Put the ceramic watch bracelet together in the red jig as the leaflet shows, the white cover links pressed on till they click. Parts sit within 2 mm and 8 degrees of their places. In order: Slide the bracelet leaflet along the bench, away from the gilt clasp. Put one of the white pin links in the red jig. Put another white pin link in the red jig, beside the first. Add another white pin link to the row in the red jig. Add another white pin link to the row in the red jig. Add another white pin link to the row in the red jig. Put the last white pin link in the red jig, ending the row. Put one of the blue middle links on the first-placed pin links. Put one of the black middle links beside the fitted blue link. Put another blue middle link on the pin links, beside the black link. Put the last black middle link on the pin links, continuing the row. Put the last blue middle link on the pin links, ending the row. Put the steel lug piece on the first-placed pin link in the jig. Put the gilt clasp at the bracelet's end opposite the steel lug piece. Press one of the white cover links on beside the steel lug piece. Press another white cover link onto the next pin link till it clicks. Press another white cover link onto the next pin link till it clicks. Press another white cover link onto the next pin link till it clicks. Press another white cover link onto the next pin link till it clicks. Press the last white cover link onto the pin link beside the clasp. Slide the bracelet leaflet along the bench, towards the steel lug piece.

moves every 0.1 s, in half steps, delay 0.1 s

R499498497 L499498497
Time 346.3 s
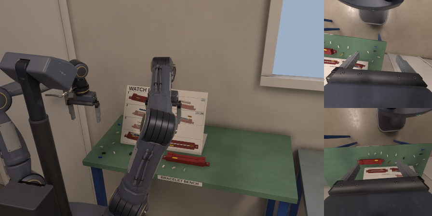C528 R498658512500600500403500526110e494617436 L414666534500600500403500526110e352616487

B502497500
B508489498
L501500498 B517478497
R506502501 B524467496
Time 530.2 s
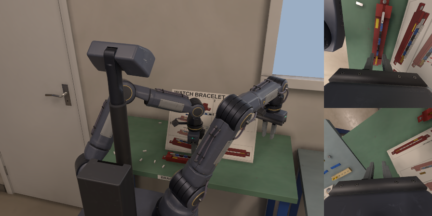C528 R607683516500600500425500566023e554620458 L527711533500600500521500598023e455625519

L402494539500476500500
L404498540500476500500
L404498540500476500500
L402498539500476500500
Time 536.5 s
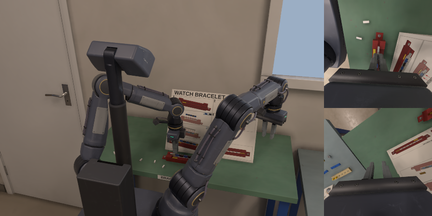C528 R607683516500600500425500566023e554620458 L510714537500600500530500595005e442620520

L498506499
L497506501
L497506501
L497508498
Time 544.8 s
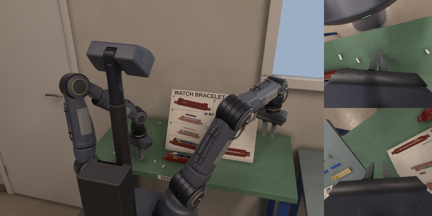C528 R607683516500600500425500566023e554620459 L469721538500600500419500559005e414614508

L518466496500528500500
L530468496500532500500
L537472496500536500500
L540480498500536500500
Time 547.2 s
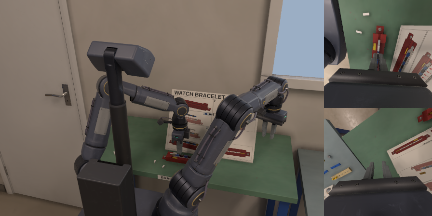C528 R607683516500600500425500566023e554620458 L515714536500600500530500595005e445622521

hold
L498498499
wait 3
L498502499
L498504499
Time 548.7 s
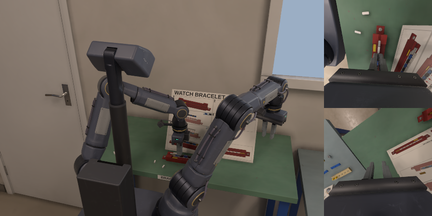C528 R607683516500600500425500566023e554620458 L515716536500600500530500596005e446622521

L498508499
L497510498
L497512498
L497514498
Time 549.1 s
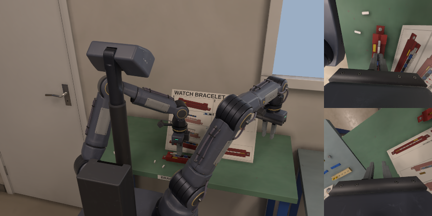C528 R607683516500600500425500566023e554620459 L515716536500600500530500596005e447622521

L497516498
hold
hold
L498510499
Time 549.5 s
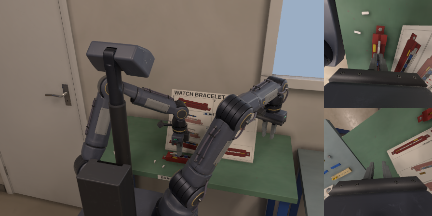C528 R607683516500600500425500566023e554620459 L515717536500600500530500596005e447622521

L498504499
L497500498
L497498498500500500518
hold
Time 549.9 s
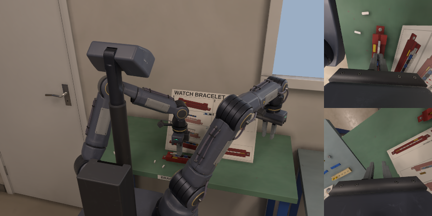C528 R607683516500600500425500566023e554620459 L515716536499600500530500596005e447622521

L499498497
hold
hold
hold
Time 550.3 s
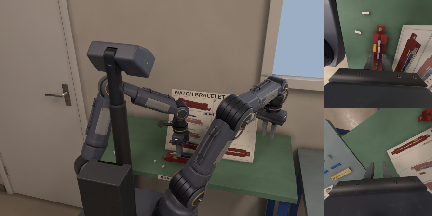C528 R607683516500600500425500566023e554620458 L515716535499600500530500595023e447622521

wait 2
L496484500
L493470501501502498500
L469470506501510498500
L440480512500520500500
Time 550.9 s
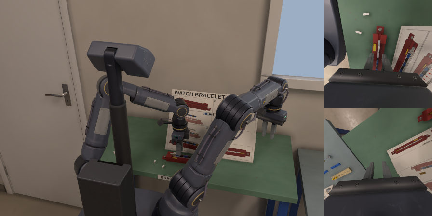C528 R607683516500600500425500566023e554620458 L514712536500600500531500595023e443621520

L414488518500528500500
L401494520500532500500
L396498521500534500500
L396498521499534502500
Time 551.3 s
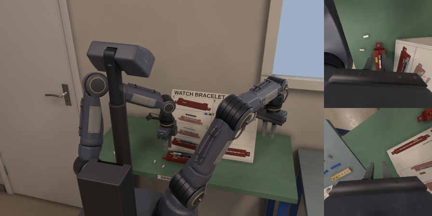C528 R607683516500600500425500566023e554620458 L496710540500600500550500586023e425618519

L396498521499534502500
L395500523500534500500
L393500522500534500500
L396498521502534501500
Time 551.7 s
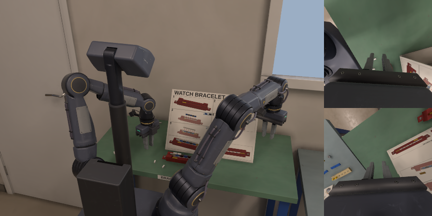C528 R607683516500600500425500566023e554620459 L474710545501600500571500571023e408617513

L398500522502534501500
L399502521499532502500
L400506519499532502500
L407510518500532500500
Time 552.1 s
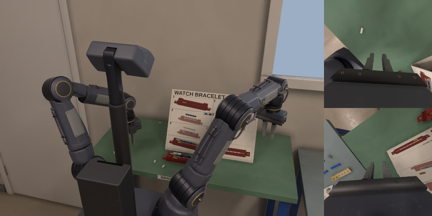C528 R607683516500600500425500566023e554620459 L452711549500600500586500551023e397617503

L425520515500528500500
L442528513502522501500
L466530508502514501500
L483526502502508501500
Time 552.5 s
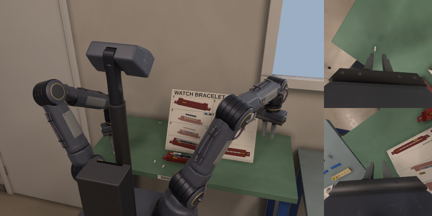C528 R607683516500600500425500566023e554620459 L437716553500600500594500534023e395617500

L494518499
L498510499
L500504500500500500500
hold
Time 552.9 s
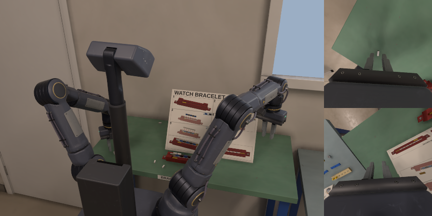C528 R607683516500600500425500566023e554620459 L436720553500600500595500532023e396617502

L499500497
hold
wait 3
L498508499
L498516496500502500500
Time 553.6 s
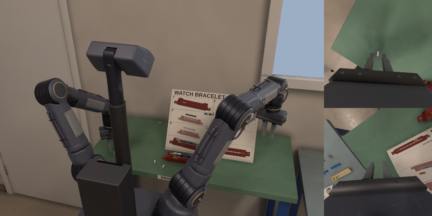C528 R607683516500600500425500566023e554620459 L436720553500600500595500532023e396617502

L498520496
L499516497
L499512497
L498508499
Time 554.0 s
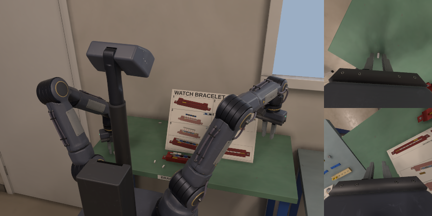C528 R607683517500600500425500566023e554620459 L436724553500600500595500531023e397617504

hold
hold
L499498497500500500477
hold
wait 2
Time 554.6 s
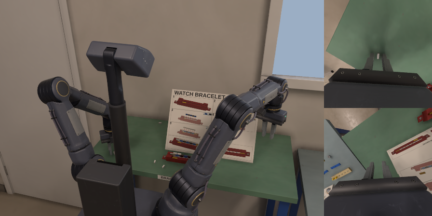C528 R607683516500600500425500566023e554620459 L436725553500600500595500531023e397617505

hold
hold
hold
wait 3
L498484499
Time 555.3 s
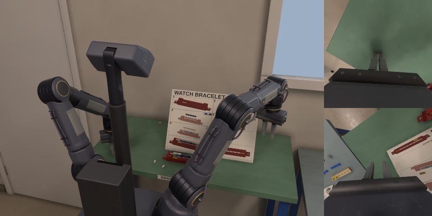C528 R607683516500600500425500566023e554620459 L436725553500600500595500531005e397617505

L501468498500498500500
L515452495500490500500
L531446490500480500500
L556452486500474500500
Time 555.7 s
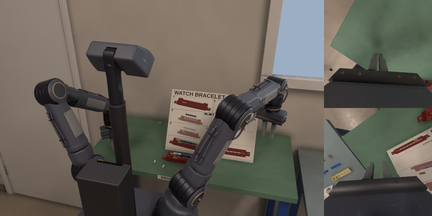C528 R607683516500600500425500566023e554620459 L439715552500600500592500539005e395617500

L580466481500472500500
L591480478500472500500
L593490477499470497500
L594498476499470497500
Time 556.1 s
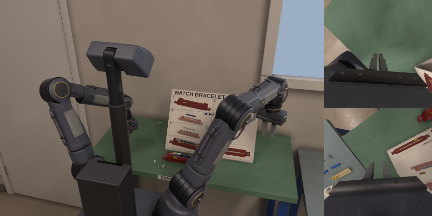C528 R607683516500600500425500566023e554620459 L458710548500600500582500558005e401617507

L594500476500470500500
L594500476500470500500e566498538
L596498477501470498500e571500529
L593498477501470498500
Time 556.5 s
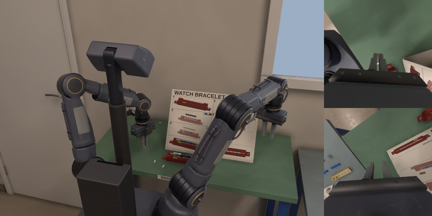C528 R607683517500600500425500566023e554620459 L479710543499600500567500574005e415617516

L593500477499470497500
L592500476499472497500
L592498476501470498500
L588500479500472500500
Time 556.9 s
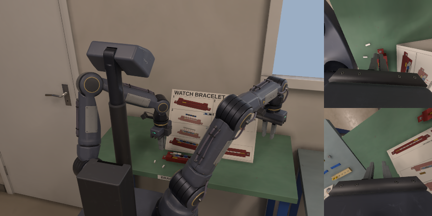C528 R607683516500600500425500566023e554620458 L500710538500600500549500587005e431618520

L585500480500474500500
L572502483501476498500
L560504484501480498500
L541508489499488497500
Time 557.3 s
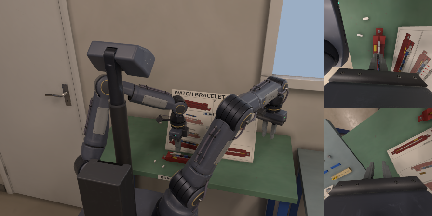C528 R607683516500600500425500566023e554620458 L516711535499600500532500595005e446622521

L524510495499494497500
L509510496
L501508498
hold
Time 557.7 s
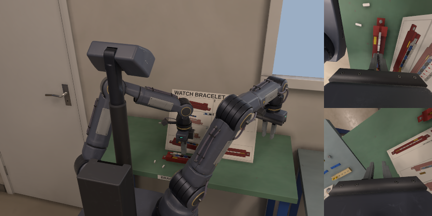C528 R607683516500600500425500566023e554620458 L520713534500600500530500595005e449623521

hold
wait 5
L497502498
L497504498
L497506498
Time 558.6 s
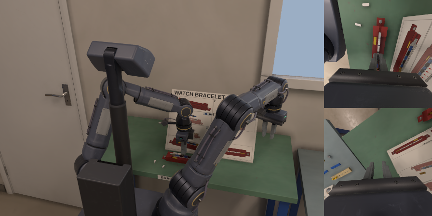C528 R607683516500600500425500566023e554620458 L520714534501600500530500595005e449623521

L498506499
L498508499
L497508498
hold
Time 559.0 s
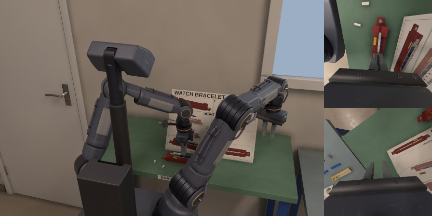C528 R607683516500600500425500566023e554620458 L520716534501600500530500595005e450624521

hold
L498500499
hold
hold
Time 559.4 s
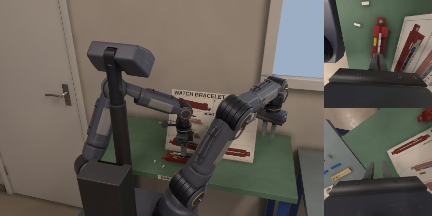C528 R607683516500600500425500566023e554620458 L520716534500600500530500595005e450624522

hold
L498504499
L498508499
L497510498
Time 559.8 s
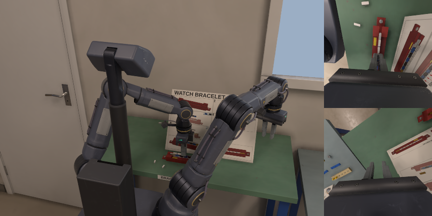C528 R607683516500600500425500566023e554620458 L520716534500600500530500595005e450624522

L497514498
hold
L497516498
hold
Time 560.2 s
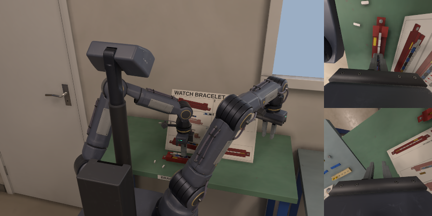C528 R607683516500600500425500566023e554620459 L520716534501600500530500595005e450624522

hold
L497510498499500502500
L497504498
L497500498
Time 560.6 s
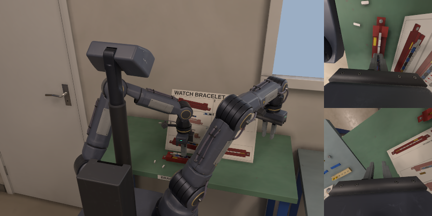C528 R607683516500600500425500566023e554620459 L520716534500600500530500595005e450624522

L497498498500500500518
hold
L497498498
hold
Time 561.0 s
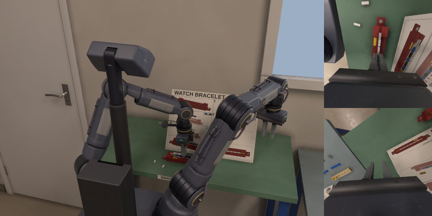C528 R607683516500600500425500566023e554620458 L520716534500600500530500595017e450624522

hold
hold
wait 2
L498484499
L496470500500502500500
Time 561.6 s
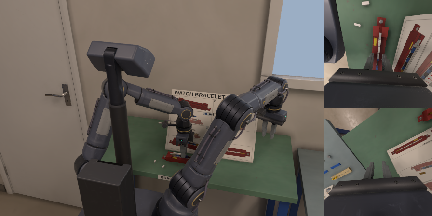C528 R607683516500600500425500566023e554620458 L520715534500600500530500595023e450624521

L489472499500510500500
L480482498501520498500
L471490498501530498500
L466494499500534500500
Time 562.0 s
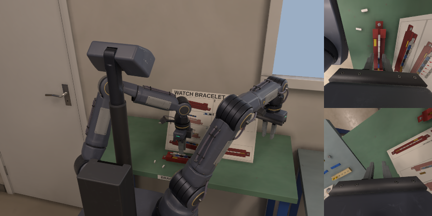C528 R607683516500600500425500566023e554620458 L516711534501600500543500590023e445622521

L466496499500536500500
L464498498500536500500
L464498498500536500500
L464498498500536500500
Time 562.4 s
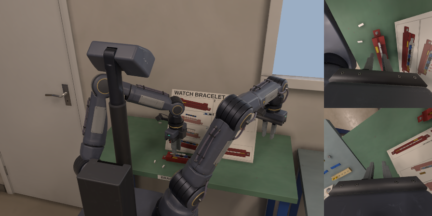C528 R607683516500600500425500566023e554620458 L509710534501600500565500576023e438620522

L464498498500536500500
L464498498500536500500
L466500499500536500500
L466500499502536501500
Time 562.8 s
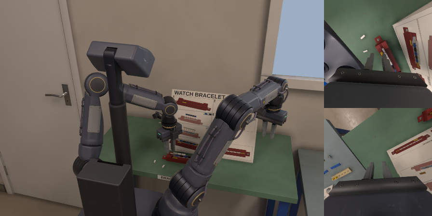C528 R607683516500600500425500566023e554620458 L502710534500600500583500555023e431620523

L466500499502536501500
L465502496500536500500
L464504498500534500500
L464504498500534500500
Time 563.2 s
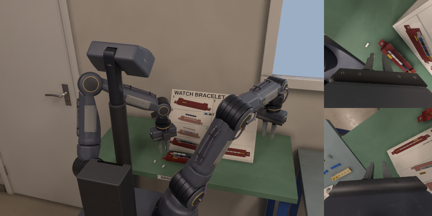C528 R607683516500600500425500566023e554620458 L495711533500600500595500531023e425619522

L466506499500536500500
L469510498500536500500
L470514499500534500500
L473516499500532500500
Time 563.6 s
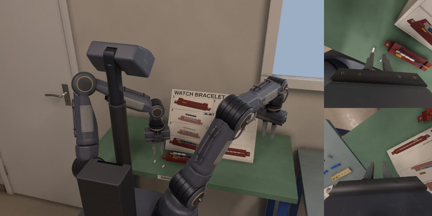C528 R607683516500600500425500566023e554620458 L489713533500600500600500505023e420619522

L480518498500528500500
L488516498500522500500
L492518498500516500500
L494518499500510500500
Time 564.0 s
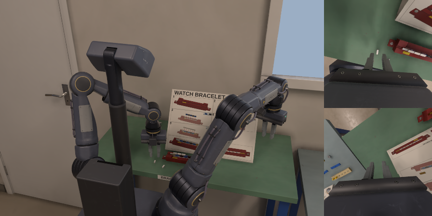C528 R607683516500600500425500566023e554620458 L486717533500600500599500488023e419619523

L497514498
L498508499
L498504499
hold
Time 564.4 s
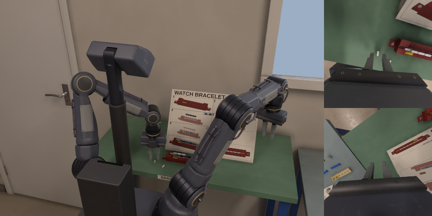C528 R607683516500600500425500566023e554620458 L486720533500600500599500486023e420620524

hold
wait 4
L498508499
L498516499500502500500
L497520498
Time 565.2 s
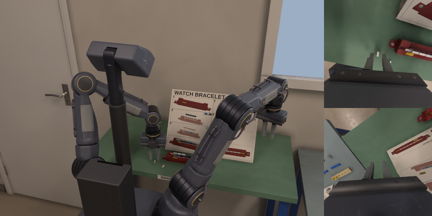C528 R607683516500600500425500566023e554620458 L486721533500600500599500485023e420620525

L497516498500502500500
L497512498
L498508499
hold
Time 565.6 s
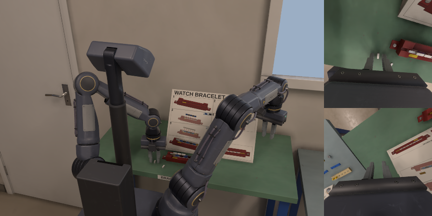C528 R607683516500600500425500566023e554620458 L486725533500600500599500484023e422621527

hold
L498498499500500500477
hold
hold
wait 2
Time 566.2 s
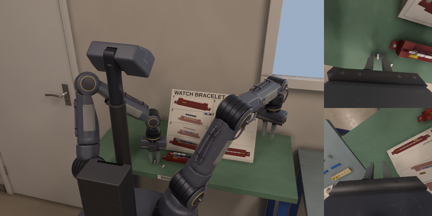C528 R607683516500600500425500566023e554620458 L486725533500600500599500484007e422621527

hold
hold
hold
L497486498500498500500
L498472499500496500500
